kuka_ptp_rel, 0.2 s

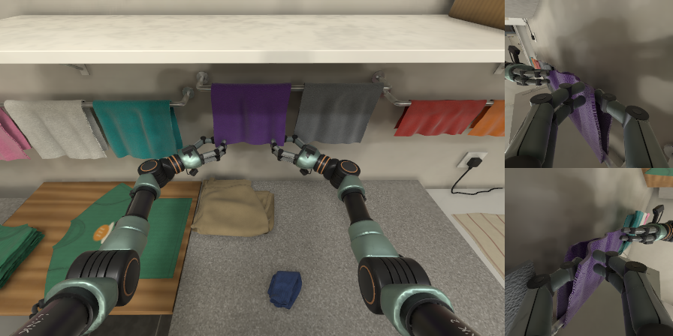R joints 42 4 50 99 -57 168, 761 -84 452, 58 81 11, -79 59 -17, 13, tips 0 -16 145, 12 13 147, -12 14 147. L joints 44 6 45 99 -57 168, 774 108 439, 60 -80 7, 78 61 14, 10, tips 0 14 145, 12 -14 147, -12 -12 147. Torso joints 877. Base. Head 0 41. Camera 140 0 886, 75 0 -66, 0 -100 0

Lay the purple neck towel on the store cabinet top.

R: PTP_REL {A1 0.36, A2 0.22, A3 -0.47, A4 0.22, A5 -0.18, A6 -0.12}
R: GRIP(4.2)
R: SET_thumb({thumb_x 0.0, thumb_y 2.5, thumb_z 0.0})
R: SET_index({index_x 0.0, index_y -3.5, index_z 0.1})
R: SET_middle({middle_x 0.0, middle_y -2.9, middle_z 0.0})
L: PTP_REL {A1 0.53, A2 0.08, A3 -0.86, A4 0.23, A5 -0.15, A6 -0.39}
L: GRIP(0.6)
L: SET_thumb({thumb_x 0.0, thumb_y -3.1, thumb_z 0.0})
L: SET_index({index_x 0.0, index_y 2.8, index_z 0.1})
L: SET_middle({middle_x 0.0, middle_y 3.4, middle_z 0.1})
